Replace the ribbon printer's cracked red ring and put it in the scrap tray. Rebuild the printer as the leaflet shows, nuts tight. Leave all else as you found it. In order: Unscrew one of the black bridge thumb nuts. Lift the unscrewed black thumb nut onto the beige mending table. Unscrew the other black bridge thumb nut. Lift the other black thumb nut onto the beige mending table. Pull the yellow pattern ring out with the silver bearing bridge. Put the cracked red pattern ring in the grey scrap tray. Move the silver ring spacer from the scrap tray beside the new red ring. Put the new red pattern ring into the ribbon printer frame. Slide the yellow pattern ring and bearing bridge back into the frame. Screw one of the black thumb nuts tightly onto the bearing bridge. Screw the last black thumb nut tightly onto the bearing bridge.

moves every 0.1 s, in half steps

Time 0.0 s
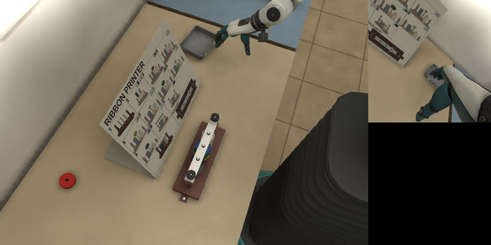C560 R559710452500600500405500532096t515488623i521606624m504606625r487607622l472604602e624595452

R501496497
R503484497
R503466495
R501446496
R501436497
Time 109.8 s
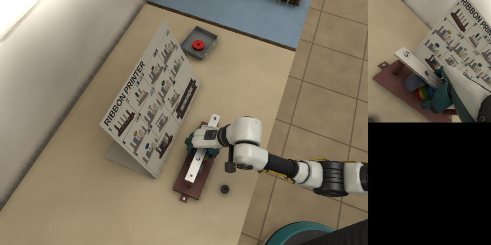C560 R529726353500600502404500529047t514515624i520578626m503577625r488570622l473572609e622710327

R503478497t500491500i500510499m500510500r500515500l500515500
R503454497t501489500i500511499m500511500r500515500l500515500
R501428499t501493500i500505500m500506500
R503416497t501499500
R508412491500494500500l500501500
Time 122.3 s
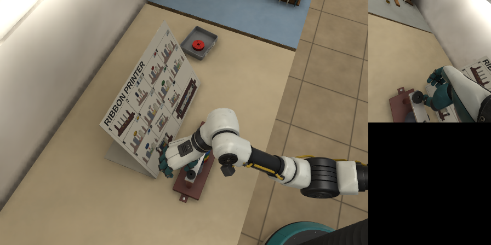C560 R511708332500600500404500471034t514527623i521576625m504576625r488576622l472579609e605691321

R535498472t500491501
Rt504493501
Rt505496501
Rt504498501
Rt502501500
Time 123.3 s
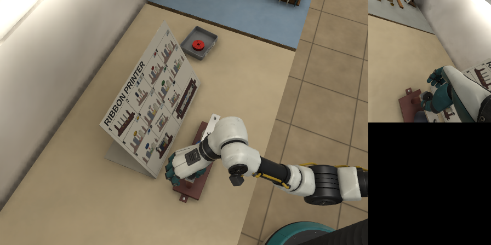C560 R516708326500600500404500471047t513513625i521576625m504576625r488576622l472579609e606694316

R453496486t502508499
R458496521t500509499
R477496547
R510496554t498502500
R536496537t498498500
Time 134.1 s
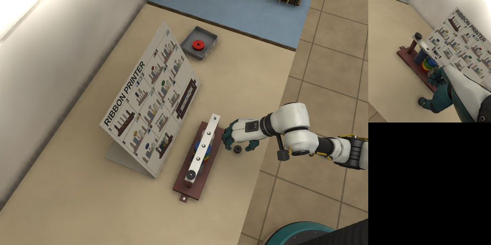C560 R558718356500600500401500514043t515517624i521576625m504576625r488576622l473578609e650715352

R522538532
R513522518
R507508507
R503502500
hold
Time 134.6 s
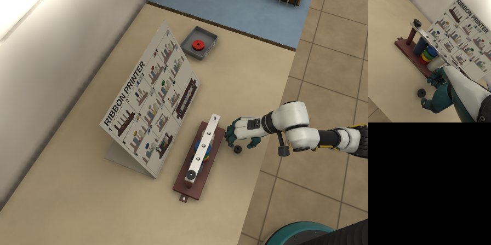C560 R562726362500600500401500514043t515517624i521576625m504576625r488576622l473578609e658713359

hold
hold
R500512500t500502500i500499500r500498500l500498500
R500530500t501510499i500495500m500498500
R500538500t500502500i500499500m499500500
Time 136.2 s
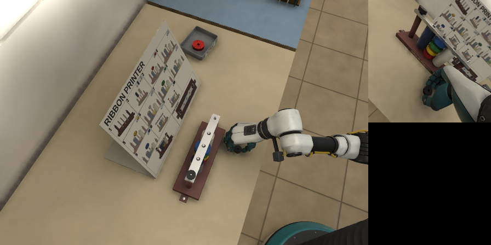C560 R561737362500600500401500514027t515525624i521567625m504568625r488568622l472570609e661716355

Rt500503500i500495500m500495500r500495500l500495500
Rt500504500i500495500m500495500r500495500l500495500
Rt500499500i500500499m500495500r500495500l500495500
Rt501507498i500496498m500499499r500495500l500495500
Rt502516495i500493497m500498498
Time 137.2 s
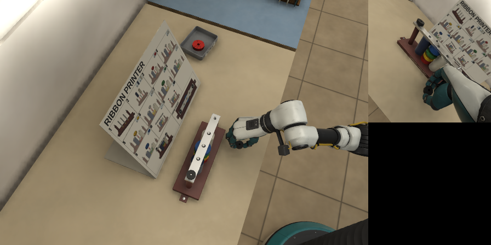C560 R561725362500600500400500507019t515529623i521563625m503564625r488558622l472560609e659712360

R499384501500472500500t501515496i500490497
R487386507500470500500t501517495i500489496m501494498
R458412527500470500500t501518494i500488496
R430446547500472500500t501519494i499488496m501493498r500499500l500499500
R415476555500476500500
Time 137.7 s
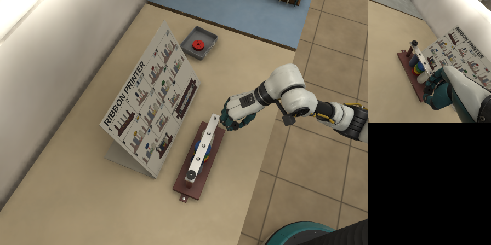C560 R551704369500600500402500482019t515529624i521563625m504564625r488558622l472560609e645698368

R419492553500480500500
R437500540501484501500
R460500528501490501500
R481498515
R493496504501498501500
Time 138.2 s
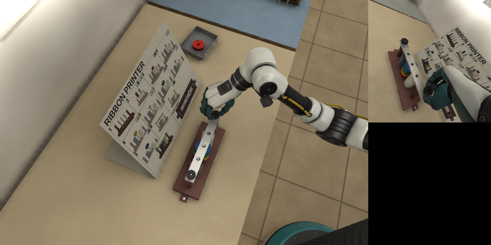C560 R539705377500600499404500472019t514529624i521563625m504564625r488557622l472559609e627692361

hold
hold
R501498499
hold
hold
hold
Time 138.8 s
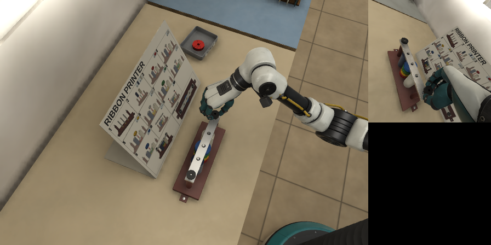C560 R539705378500600500404500472019t514529624i521563625m504564625r488557622l472559609e627692361

R506494497
hold
R506498497
R503504497
R503506497
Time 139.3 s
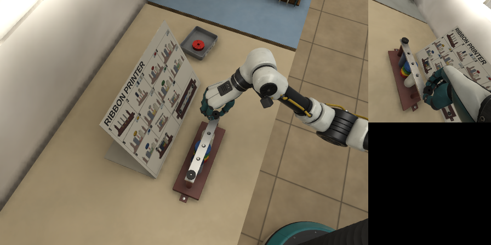C560 R539705377500600500404500472019t514529624i521563625m504564625r488557622l472559609e628693361

R503508497
R503508497t503519494m500492497
R503506497
R501502499
hold
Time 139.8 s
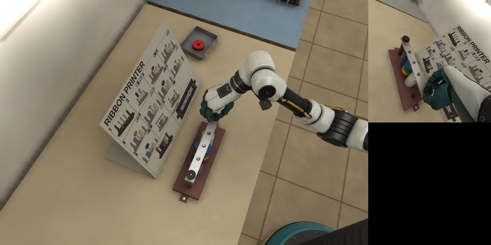C560 R539708377500600500404500472019t515529624i521563625m504563625r488557622l472559609e629694361

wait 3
Rt501514496i499491498m500495498
Rt500505499i500497499m500498499
Rt500499500i500501500m500501500r500501500l500501500
Rt500497500i500503500m500503500r500504500l500504500
Rt500495500i500505500m500505500r500506500l500506500
R500496497t500489500i500512500m500512500r500512500l499514501
R490498496t500492500i500510500m500510500r500513500l500513500
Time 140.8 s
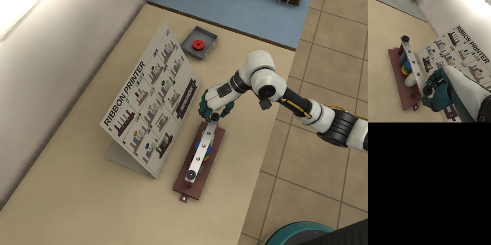C560 R539708377500600500404500472037t515521624i521573625m503573625r488567622l472570610e629694361

R481500491i500506500m500506500r500512500l501511499
R479498472i500501500
R479498455l500503500
R465496464
R453496486t501506500
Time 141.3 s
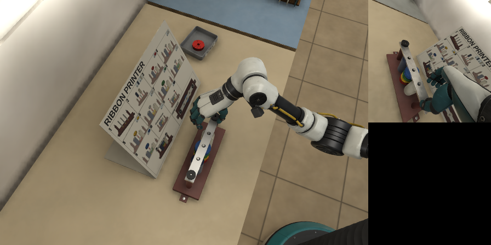C560 R533708372500600500404500472049t516512624i521576625m503576625r488576622l472579609e622694354

R458494518t499508500
R477496544t496508500
R510496554t494504500
R536498543t494499500
R553496511t495495500
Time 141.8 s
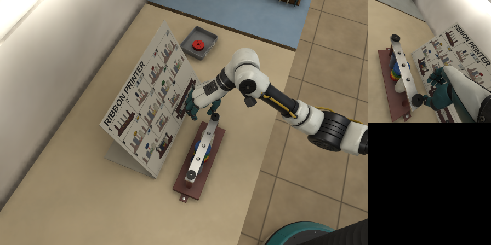C560 R529708380500600500404500472035t514526624i521576625m503576625r488576622l472579609e618688355

R550496476t498492501
R526496450t500494500
R497498442t504495501
R468498458t507500500
R450496486t507505500
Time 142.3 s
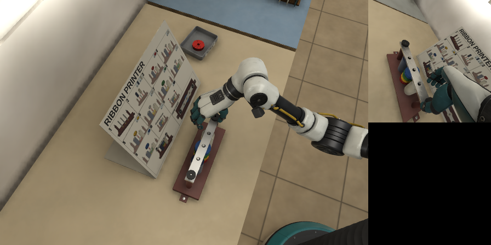C560 R534708372500600500404500472051t513510625i521576625m503576625r488576622l472579609e622694354

R454496520t504509500
R474496545t499510500
R510496554t495506500
R538496544t493501500
R553496514t493496500
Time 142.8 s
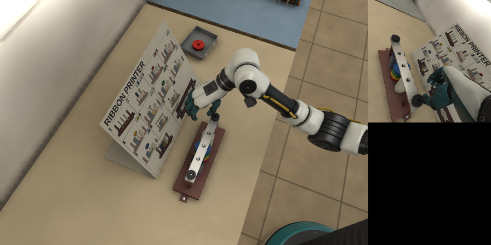C560 R531708380500600500404500472033t514528623i521576625m503576625r488576622l472579609e618688355

R550498479t497491501
R527498451t500490501
R498496441t505492501
R468496456t508497500
R450496483t508504500
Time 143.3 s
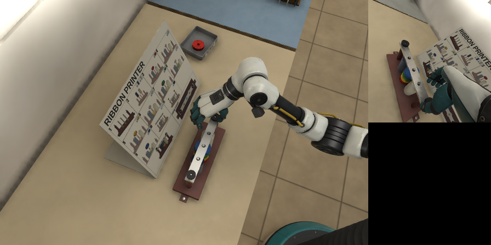C560 R532708371500600500404500472052t516509625i521576625m503576625r488576622l472579609e622694354

R457498520t504508500
R476496546t499510499
R507496554t494507499
R535496544t492501500
R553498511t493496501
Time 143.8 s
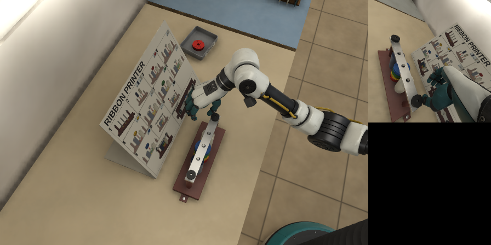C560 R531708380500600500404500472034t515526623i521576625m503576625r488576622l472579609e618688355

R553498479t496492502
R528498450t500491502
R498498441t504493501
R466498457t507498500
R449496484t507504500
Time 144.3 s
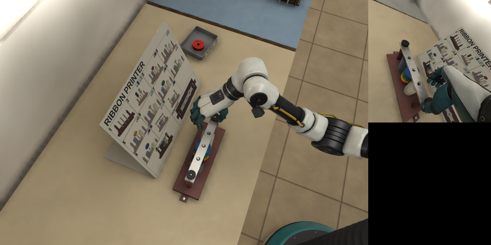C560 R534708372500600500404500472052t513509625i521576625m503576625r488576622l472579609e622694354

R455496518t504509500
R476496546t499511500
R510496554t494507499
R536496543t492502500
R553498511t493496500
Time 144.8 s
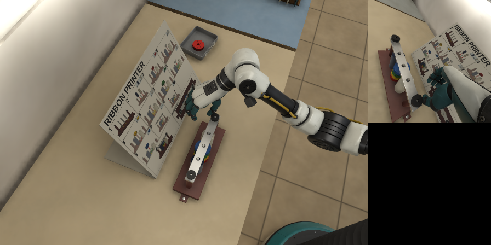C560 R531708380500600500404500472034t514527623i521576625m503576625r488576622l472579609e618688355

R553498482t497492501
R536498474t500491501
Rt505493501
Rt505496501
Rt503500500
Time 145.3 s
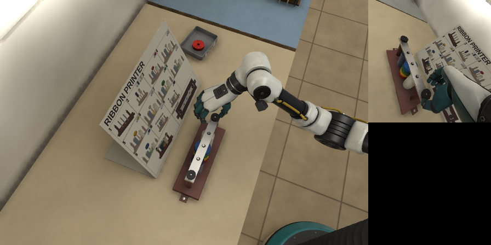C560 R536708377500600500404500472045t514516624i521576625m503576625r488576622l472579609e626693358

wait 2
Rt500502500
Rt500502500
R501494499t500502500
Rt500502500
hold
Rt500503500
hold
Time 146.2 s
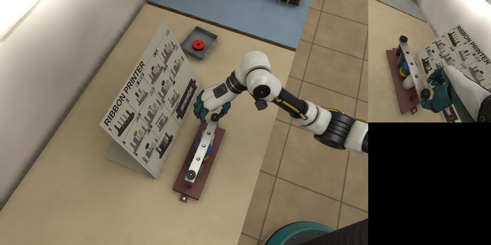C560 R536708377500600500404500472044t515517625i521576625m503576625r488576622l472579609e625693359

R498496484
R492496462t499503500
R478496457
R457496470t502506499
R452496501t501509499
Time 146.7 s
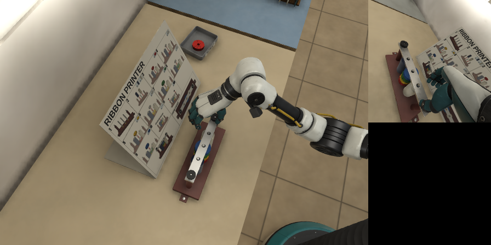C560 R531708371500600500404500472046t518515625i521576625m503576625r488576622l472579609e621693353

R463496534t498509499
R491496553t495506499
R525496549t497500500
R546494521t499497500
R553494487t500496501
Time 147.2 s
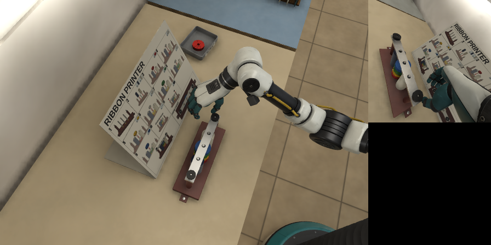C560 R533708381500600500404500472040t514521624i521576625m503576625r488576622l472579609e620689357

R537496458t501496500
R511498442
R479498450t503500500
R454496473
R451496506t501504500
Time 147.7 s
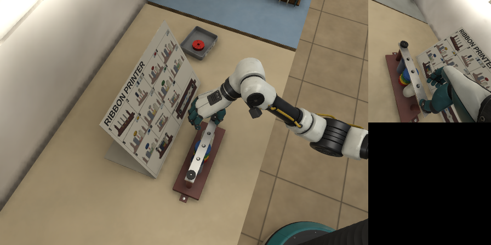C560 R530708371500600500404500472046t519515625i521576625m503576625r488576622l472579609e621693353

R464496535t498505500
R494496552t494505500
R524496556t489505500
R545496537t486502500
R557502499t487492501
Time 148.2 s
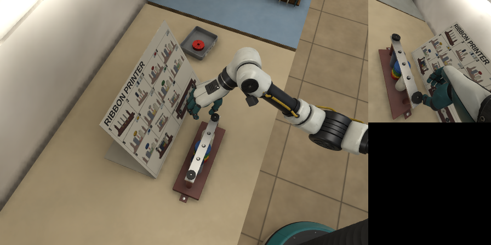C560 R532708380500600500404500472033t514528623i521576625m503576625r488576622l472579609e620688356

R543496461t493491500
R520498441t497485502
R490498444t506480503
R462506464t513484504
R453506497t520492503
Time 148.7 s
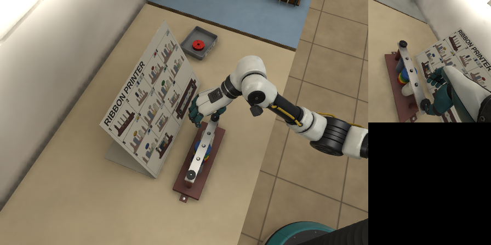C560 R532707373500600501404500472053t499508622i521576625m503576625r488576622l472579609e620693353

R463506528t522503502
R488506541t520513502
R517508541t513520500
R540508522t505523500
R549510492t500521499
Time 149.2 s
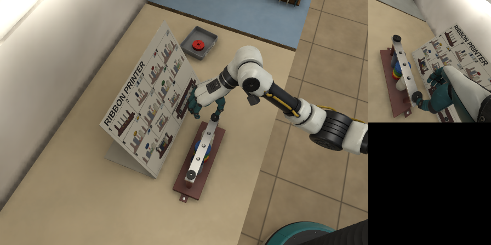C560 R533706380501600501404501472045t524516624i521576625m503576625r488576622l472579609e619688356

R547510476t497514499
R536508482t498507499
R525508491t501501501
Rt500495502
Rt501490503
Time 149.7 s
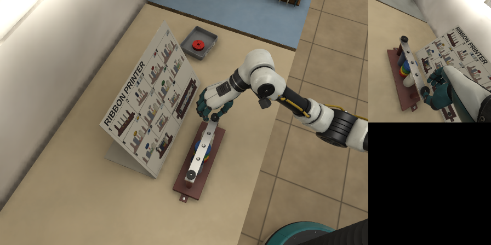C560 R538707378500600501404500472029t516532622i521576625m503576625r488576622l472579609e627693360

Rt501486503
Rt502484503
Rt502481503
Rt502480503
Rt499496500
Rt498503499
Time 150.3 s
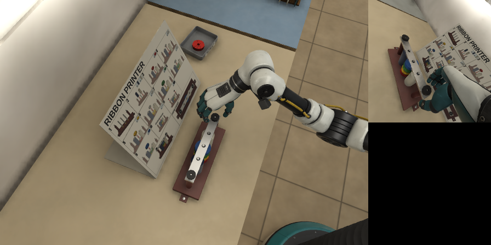C560 R539708378500600500404500472048t518513625i521576625m503576625r488576622l472579609e628694361

Rt498505499
hold
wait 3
R501496496
hold
hold
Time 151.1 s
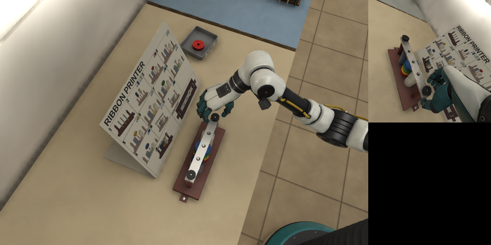C560 R539708378500600500404500472044t516517624i521576625m503576625r488576622l472579609e628694361

hold
Rt499505500i500495500m501495500r500495500l500496500
R503498497
Rt500504500i500495500m500495500r500495500l500496500
R501498499500502500500t500504500i500495500m500495500r500495500l500495500
R501496499500516500500t500504500i500495500m500495500r500495500l500495500
